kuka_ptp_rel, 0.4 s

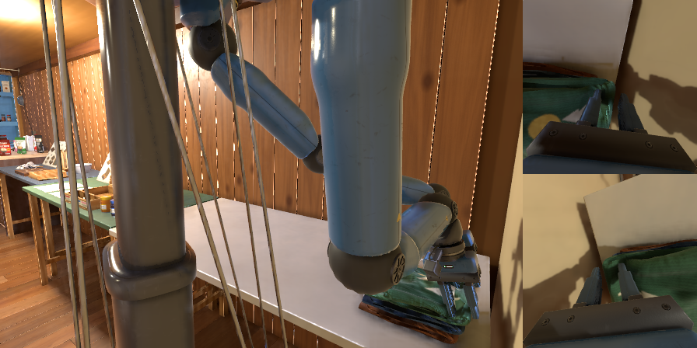R joints -14 3 94 -18 -91 -9, 479 -189 86, 16 -27 -95, -33 89 -31, 31. L joints -28 40 35 18 -58 -138, 608 -134 87, 15 -38 -91, 33 -85 41, 32. Torso joints 794. Base. Camera -183 -459 482, 50 85 -17, 86 -50 0

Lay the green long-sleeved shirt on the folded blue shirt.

R: PTP_REL {A1 0.49, A2 -0.01, A3 0.83, A4 0.06, A5 -0.61, A6 -0.71}
R: GRIP(31.8)
L: PTP_REL {A1 -0.21, A2 0.45, A3 -0.07, A4 -0.19, A5 -0.29, A6 0.38}
L: GRIP(32.3)
SET_base({forward -0.1, left 0.1, turn_left 0.05})
